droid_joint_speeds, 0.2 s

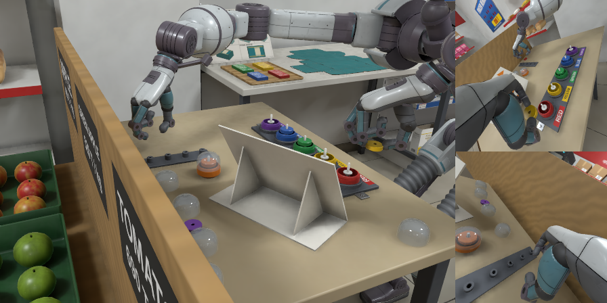R joints 129 31 -92 73 83 -52 15, 972 -80 58, 4 2 -100, 86 50 4, 27, tips 24 25 134, 25 91 135, 9 54 93. L joints 142 82 -95 130 90 -59 14, 596 279 108, 3 -2 -100, -79 61 -4, 16, tips 25 -33 134, 26 -82 135, 9 -56 79. Torso joints 295. Base. Camera 1214 885 477, -38 -82 -43, -91 42 1

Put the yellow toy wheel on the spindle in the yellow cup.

[-0.14, -0.17, 0.11, -0.62, 0.23, 0.05, -0.57, 0.77, 0.000, 0.000, 0.000, 0.000, 0.000, 0.000, 0.000, 0.000, 0.000, -0.05, -0.47, 0.01, 0.09, -0.29, 0.05, 0.60, 1.00, 0.000, 0.000, 0.000, 0.000, 0.000, 0.000, 0.000, 0.000, 0.000, 0.011, 0.000, 0.000, 0.00]
